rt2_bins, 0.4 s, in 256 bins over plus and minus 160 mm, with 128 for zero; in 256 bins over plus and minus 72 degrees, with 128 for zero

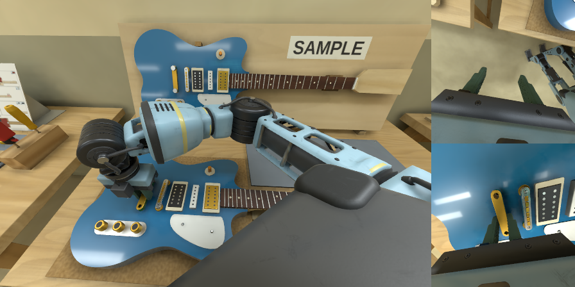R 454 32 907, 0 0 -100, -57 -82 0, 18. L 354 400 1031, 0 0 -100, -59 -81 0, 70. Base. Head -32 45. Camera 187 -43 1302, 60 -37 -71, -53 -85 0

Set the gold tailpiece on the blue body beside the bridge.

0 128 128 124 128 128 128 235 128 128 128 128 128 128 95 128 128 128 128 128
